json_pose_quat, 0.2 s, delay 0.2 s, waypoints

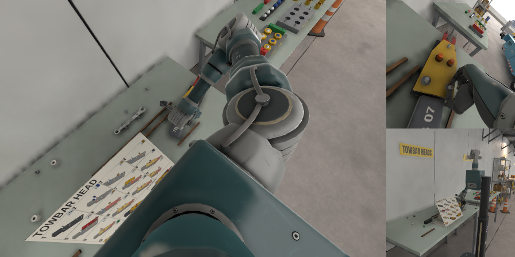R 324 -284 46, 9 4 -100, 10 -99 -3, 8, tips 17 30 107, 18 62 108, 6 44 65, -10 42 58, -22 41 52. Base. Head -49 69. Camera 89 -47 733, 23 -27 -93, -76 -65 0
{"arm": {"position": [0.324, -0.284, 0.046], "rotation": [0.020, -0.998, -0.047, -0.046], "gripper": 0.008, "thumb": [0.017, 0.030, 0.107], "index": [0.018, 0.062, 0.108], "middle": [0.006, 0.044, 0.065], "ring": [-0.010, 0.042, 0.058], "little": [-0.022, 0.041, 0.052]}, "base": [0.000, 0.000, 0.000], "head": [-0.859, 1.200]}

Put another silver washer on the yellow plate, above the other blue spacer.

{"arm": {"position": [0.324, -0.284, 0.045], "rotation": [0.016, -0.998, -0.047, -0.046], "gripper": 0.007, "thumb": [0.017, 0.030, 0.106], "index": [0.018, 0.062, 0.107], "ring": [-0.010, 0.043, 0.058], "little": [-0.021, 0.041, 0.053]}, "head": [-0.858, 1.200]}
